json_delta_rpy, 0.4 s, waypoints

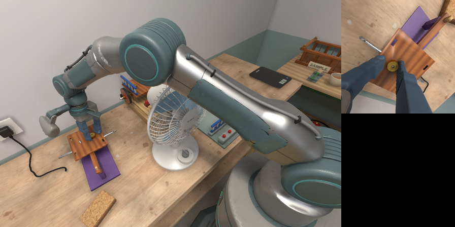R 699 235 103, -3 15 -99, -15 98 15, 32. Base. Camera 135 322 658, 49 -52 -70, -75 -66 -4

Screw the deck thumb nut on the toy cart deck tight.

{"arm": {"position": {"x": -0.2, "y": -0.1, "z": -1.3}, "grip": 0.00}, "base": {"forward": -0.1, "left": 0.0, "turn_left": 0.0}}
